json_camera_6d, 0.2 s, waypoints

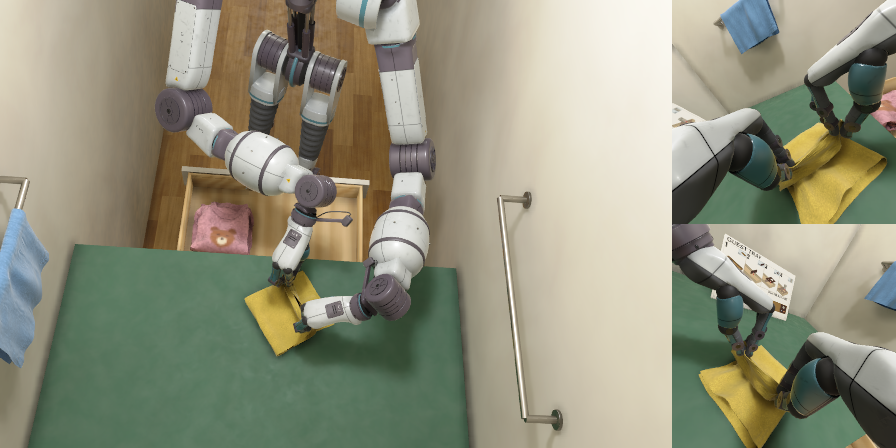R -122 143 1625, -13 65 75, -53 59 -61, 1, tips 21 44 154, 26 62 154, 6 68 155. L -68 244 1583, -34 38 86, 91 -11 41, 0, tips 21 -50 153, 32 -62 155, 6 -64 153. Base. Camera 2385, 11 -45 -88
{"right": {"position": [-0.122, 0.143, 1.625], "rotation": [0.835, 0.481, -0.268, -0.533, 0.589, -0.607], "gripper": 0.001, "thumb": [0.021, 0.044, 0.154], "index": [0.026, 0.062, 0.154], "middle": [0.006, 0.068, 0.155]}, "left": {"position": [-0.068, 0.244, 1.583], "rotation": [-0.251, -0.919, 0.305, 0.906, -0.112, 0.407], "gripper": 0.000, "thumb": [0.021, -0.050, 0.153], "index": [0.032, -0.062, 0.155], "middle": [0.006, -0.064, 0.153]}, "base": [0.000, 0.000, 0.000]}

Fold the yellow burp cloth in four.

{"right": {"position": [-0.119, 0.143, 1.634], "rotation": [0.837, 0.481, -0.262, -0.530, 0.589, -0.610], "gripper": 0.000, "thumb": [0.024, 0.073, 0.143], "index": [0.029, 0.043, 0.147], "middle": [0.007, 0.059, 0.150]}, "left": {"position": [-0.062, 0.245, 1.591], "rotation": [-0.251, -0.918, 0.307, 0.906, -0.111, 0.408], "gripper": 0.000, "thumb": [0.025, -0.076, 0.143], "index": [0.028, -0.044, 0.147], "middle": [0.006, -0.058, 0.150]}, "base": [0.000, 0.000, 0.000]}
